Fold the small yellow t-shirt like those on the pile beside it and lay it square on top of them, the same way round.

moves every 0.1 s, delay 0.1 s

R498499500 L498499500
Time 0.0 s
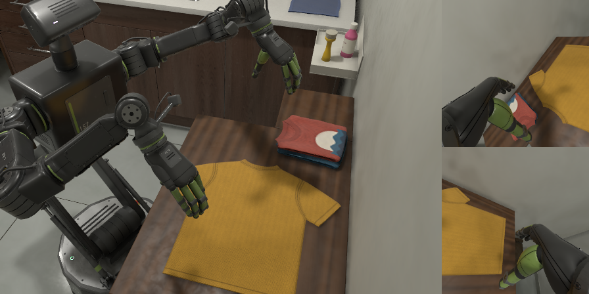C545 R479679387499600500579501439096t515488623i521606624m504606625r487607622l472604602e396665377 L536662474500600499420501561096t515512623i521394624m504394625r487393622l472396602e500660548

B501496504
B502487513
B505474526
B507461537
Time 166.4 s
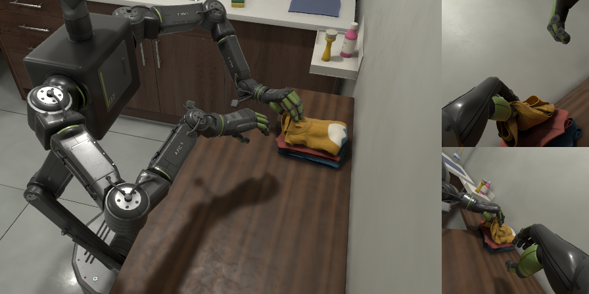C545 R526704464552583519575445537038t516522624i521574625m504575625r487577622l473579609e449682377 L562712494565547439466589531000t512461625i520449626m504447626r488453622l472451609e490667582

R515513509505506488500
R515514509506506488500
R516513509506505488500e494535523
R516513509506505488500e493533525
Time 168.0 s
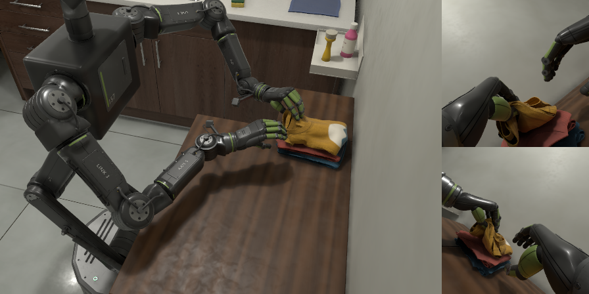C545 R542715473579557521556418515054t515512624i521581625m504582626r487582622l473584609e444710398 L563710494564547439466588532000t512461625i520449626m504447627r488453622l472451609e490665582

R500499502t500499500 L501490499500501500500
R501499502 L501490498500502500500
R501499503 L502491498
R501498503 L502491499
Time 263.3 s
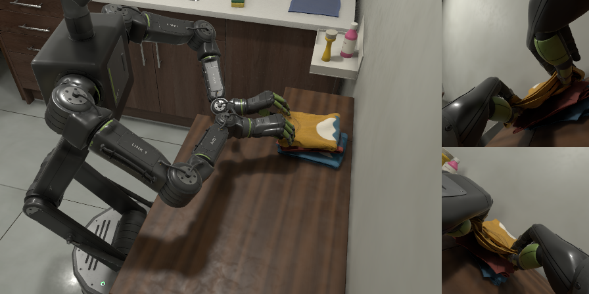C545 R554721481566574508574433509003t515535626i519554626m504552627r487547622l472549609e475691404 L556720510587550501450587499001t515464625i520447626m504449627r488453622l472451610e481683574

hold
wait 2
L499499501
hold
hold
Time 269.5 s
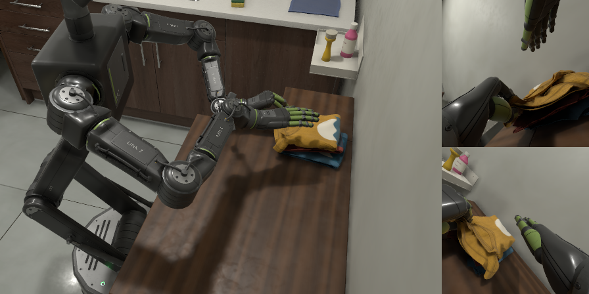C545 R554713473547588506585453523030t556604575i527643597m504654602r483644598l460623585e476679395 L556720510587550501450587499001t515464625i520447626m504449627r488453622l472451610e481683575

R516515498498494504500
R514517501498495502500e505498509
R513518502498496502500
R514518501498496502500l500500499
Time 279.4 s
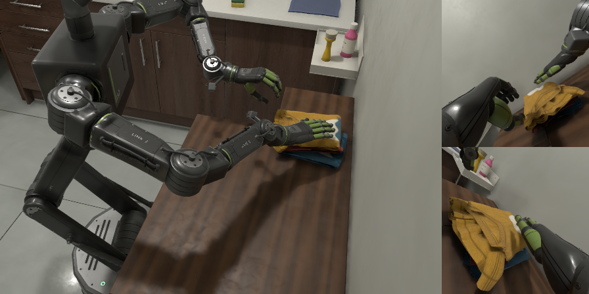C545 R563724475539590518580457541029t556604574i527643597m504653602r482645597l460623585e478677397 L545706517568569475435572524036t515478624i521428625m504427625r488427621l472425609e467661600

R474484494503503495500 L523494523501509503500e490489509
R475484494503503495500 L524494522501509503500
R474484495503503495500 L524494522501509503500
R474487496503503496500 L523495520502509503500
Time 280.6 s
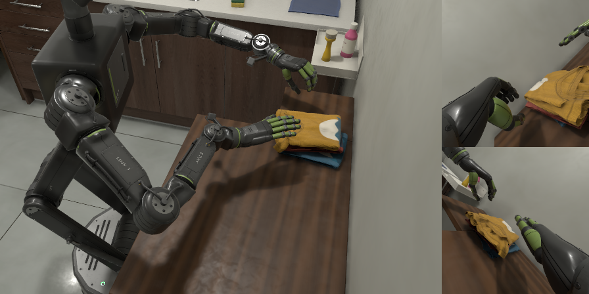C545 R538720471557580520575439526029t556604574i527643597m504653602r482645597l460623585e461693384 L575709530546578457444563553036t515478624i521428625m504427625r488427621l472425609e470682590

R484506497501503496500 L522505497501509501500
R485505497501502497500 L521505497501508501500
R490503498501501498500 L512503498501505501500
L503500499
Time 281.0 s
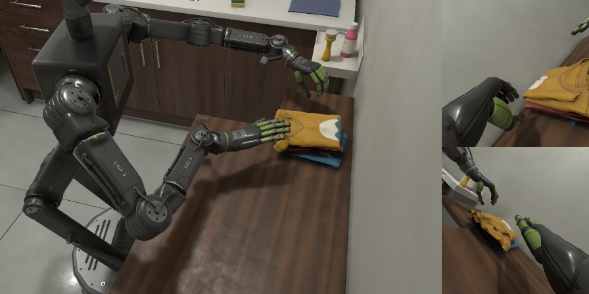C545 R533722470562576519573436522029t556604574i527643597m504653602r482645597l460623585e457698383 L583712528539579452450562561036t515478624i521428625m504427625r488427621l472425609e480683576

hold
hold
Ri499497504
Ri498498503
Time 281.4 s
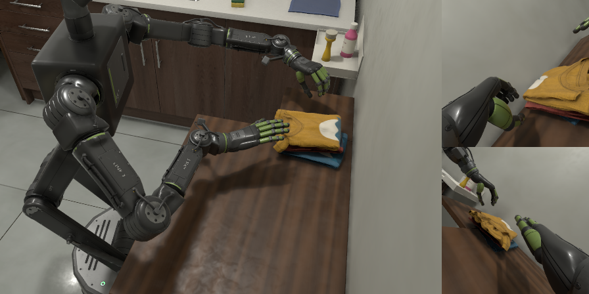C545 R533722470562576519573435522029t556604574i526643597m504653602r482645597l460623585e457698384 L583712528539579453449561561036t515478624i521428625m504427625r488427621l472425609e480682576

Ri498498503
Ri498497503
Ri499496504
Ri499496504
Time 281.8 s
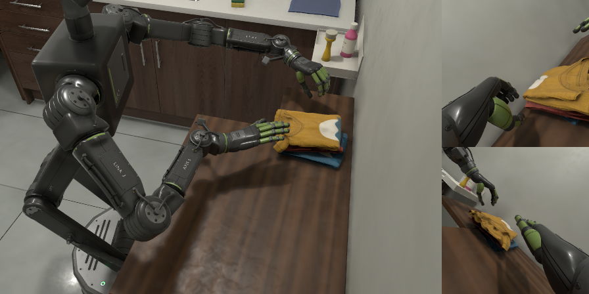C545 R533722470562576519573436522027t556604574i524639602m504653602r482645597l460623585e457698384 L584712528539579453449561561036t515478624i521428625m504427625r488427621l472425609e480682576

Ri499497503
Ri500497503
Ri500497503
Ri500497503
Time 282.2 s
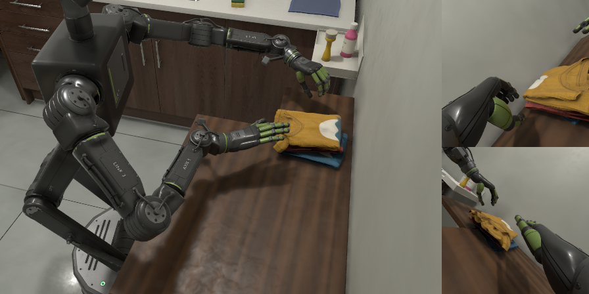C545 R533722470562576519573436522025t556604574i524635606m504653602r482645597l460623585e457698384 L584712528539579453449561561036t515478624i521428625m504427625r488427621l472425609e480682576

Ri500497503
Ri499496503
R499500500i499495504
R500503500i499495504
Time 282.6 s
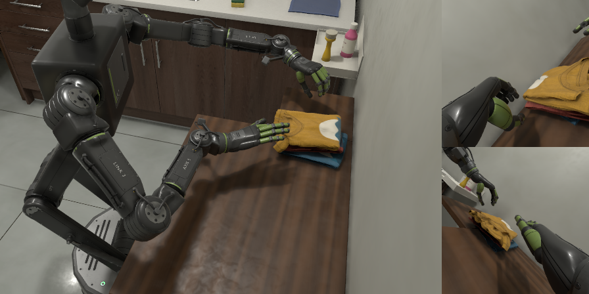C545 R533722470562576519573436522023t556604574i523630610m504653602r482645597l460623585e457698384 L584712528539579453449561561036t515478624i521428625m504427625r488427621l472425609e480682576

R501505500
R502506500i500496503
R502507501i500494504
R501507501i500493504
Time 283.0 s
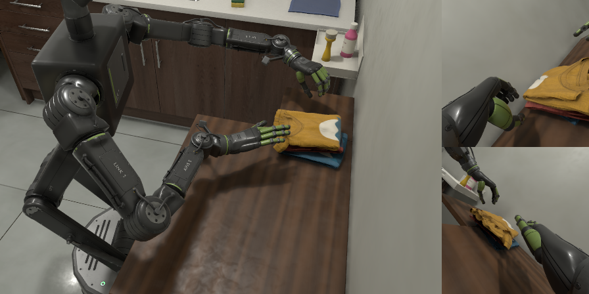C545 R534725471562576519573436522020t556604574i523625614m504653602r482645597l460623585e456699385 L584712528539579453449561561036t515478624i521428625m504427625r488427621l472425609e480682576

R501507500i500494504e502500503
R501506501
R502506501i500496502
Ri499494503
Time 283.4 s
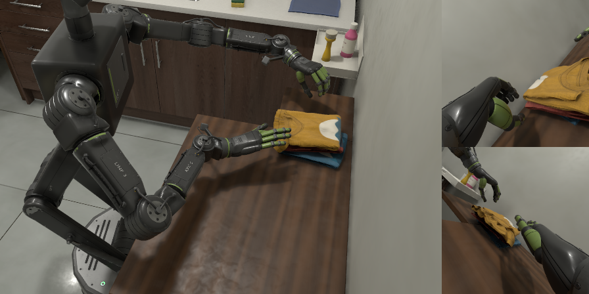C545 R535729471562576519573436522017t556604574i522618618m504653602r482645597l460623585e457700386 L584712528539579453449561561036t515478624i521428625m504427625r488427621l472425609e480682576

hold
R499499499i500496502
hold
Ri500499501
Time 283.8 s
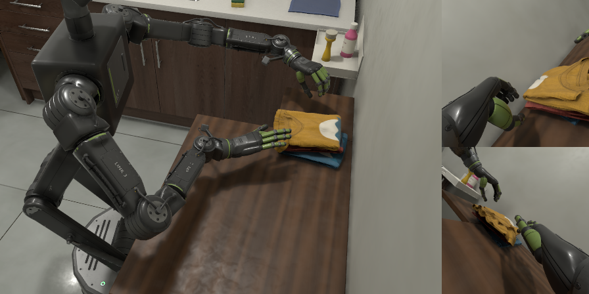C545 R535729471562576519573436522014t556604575i522613621m504653602r482645597l460623585e457700386 L584712528539579453449561561036t515478624i521428625m504427625r488427621l472425609e480682576

hold
hold
R499499499
Ri500502499
Ri500502499
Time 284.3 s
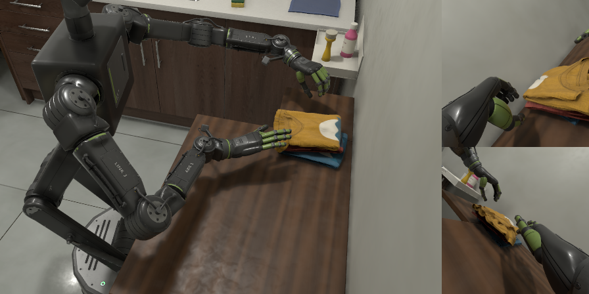C545 R535729471562576519573436522013t556604574i522611622m504653602r482645597l460623585e457700386 L584712528539579453449561561036t515478624i521428625m504427625r488427621l472425609e480682576

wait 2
R499502499
R499505500
R499506500
R500505500
R500505500
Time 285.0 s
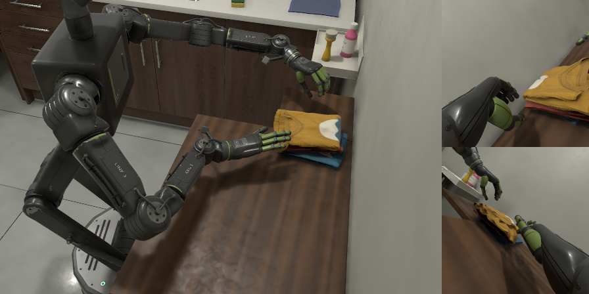C545 R535732471562577519573436522013t556604574i522611622m504653602r482645597l460623585e456702386 L584712528539579453449561561036t515478624i521428625m504427625r488427621l472425609e480682576

R499506500
R499506500
R500505500
R500502502
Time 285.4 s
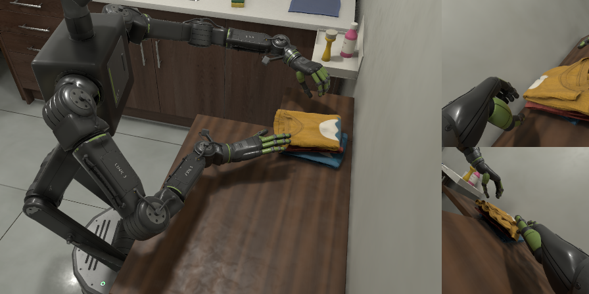C545 R536735471562576519573436522013t556604574i522611622m504653602r482645597l460623585e455703387 L584712528539579453449561561036t515478624i521428625m504427625r488427621l472425609e480682576

R499500505500501500500
R499499506
R499499505
R500499505
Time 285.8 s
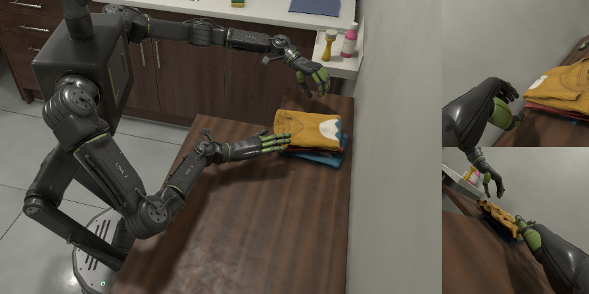C545 R536735473562577518573436522013t556604574i522611622m504653602r482645597l460623585e456704389 L584712528539579453449561561036t515478624i521428625m504427625r488427621l472425609e480682576

R500499506500501500500
R499499506
R499499505
R499499505
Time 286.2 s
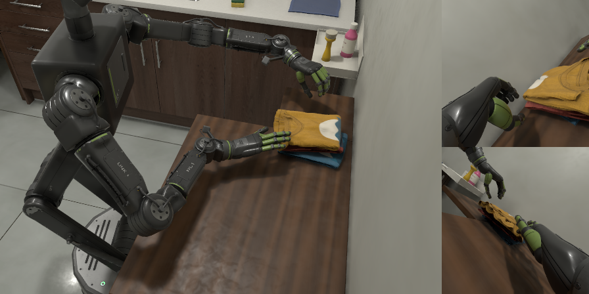C545 R536735476562577518574436521014t556604574i522612622m504653602r482645597l460623585e457705392 L584712528539579453449561561036t515478624i521428625m504427625r488427621l472425609e480682576

R500499505
Re504498503
R499499500
hold
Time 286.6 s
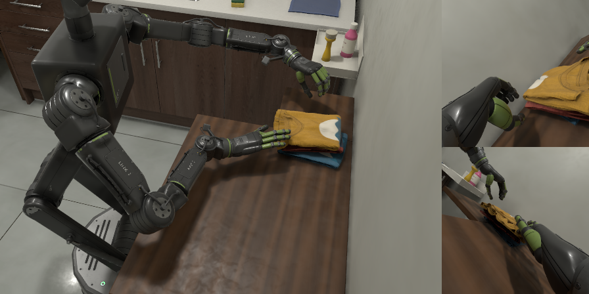C545 R536735478562577518574436521014t556604574i522612622m504653602r482645597l460623585e458705393 L584712528539579453449561561036t515478624i521428625m504427625r488427621l472425609e480682576

hold
R499499502500501500500
R499499504
R499499505
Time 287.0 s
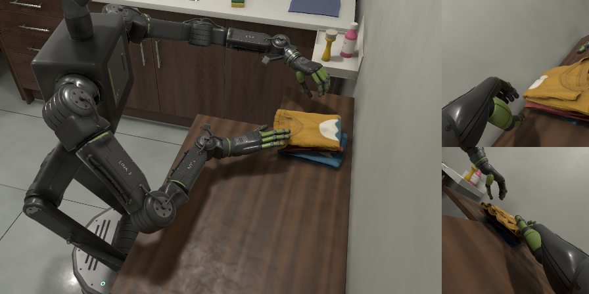C545 R536735478562577517574436520014t556604574i522612622m504653602r482645597l460623585e458706394 L584712528539579453449561561036t515478624i521428625m504427625r488427621l472425609e480682576

R499498505
R499498505
R500499505500501500500
R500499505
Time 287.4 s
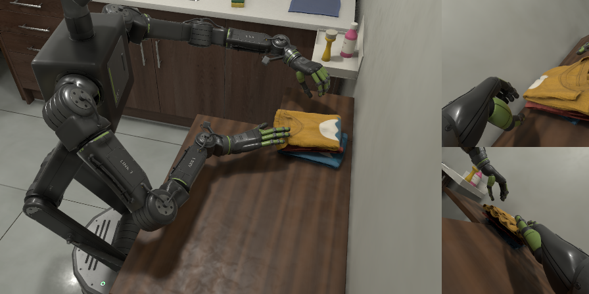C545 R536735481562577517574436520014t556604574i522612622m504653602r482645597l460623585e459706397 L584712528539579453449561561036t515478624i521428625m504427625r488427621l472425609e480682576

R499498504
R498496502
R497494501
R496492500
